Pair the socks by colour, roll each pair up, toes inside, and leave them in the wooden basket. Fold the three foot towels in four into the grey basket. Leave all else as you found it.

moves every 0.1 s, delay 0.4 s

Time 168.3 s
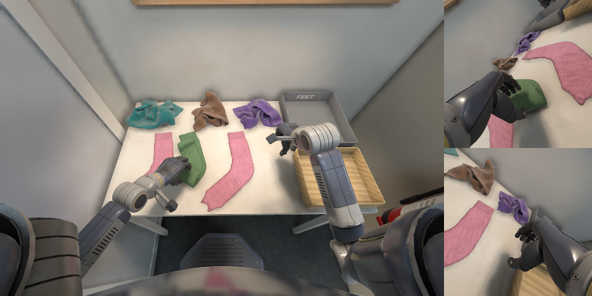C558 R553641339500600500498500600050t515514625i521579626m504579625r487580622l473582610e580626248 L461662318515596525452529417046t515484624i521423626m504423625r487422622l472420609e403612217 E500558

L499499500
hold
hold
L499501499t500498500i500502500m500501500r500502500l500501500
L499503499t500495500i500505500m500505500r500505500l500504500
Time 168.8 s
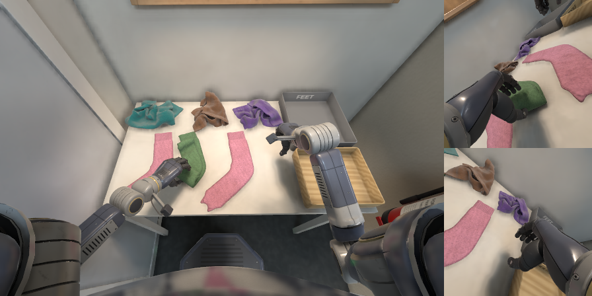C558 R553641339500600500498500600050t515514625i521579626m504579625r487580622l473582610e579626249 L461663318519593530451535421046t515484624i521423626m504423625r487422622l472420609e396608219 E500558

L500504499t500495500i500505500
L500505500t500495500i500506500m500505500r500505500l500505500
L499506501501501500500t500496500i500506500m500505500r500505500l500505500
L500506500t500496500i500506500m500505500r500505500l501505500
L498508499t500496500i500506500m500505500r500505500l501505500
L497508501t500495500i500506500m500505500r500505500l500505500
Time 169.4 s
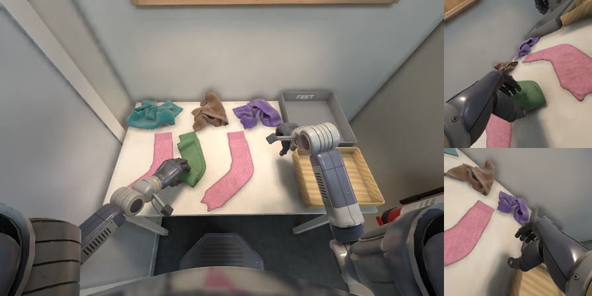C558 R553641339500600500498500600050t515514625i521579626m504579625r487580622l473582610e579626249 L461664318519594530451535421038t515480624i521427626m504427625r487426622l472424609e396608219 E500558

L499507500500501499500t500495500i500506500m500505500r500505500l500505500
L498507501t500495500i500506500m500505500r500505500l500505500
L497509500500501500500t500495500i500506500m500505500r500505500l500506500
L494510502t500495500i500506500m500505500r500505500l500506500
L496509501500501500500t500495500i500507500m500505500r500506500l500506500
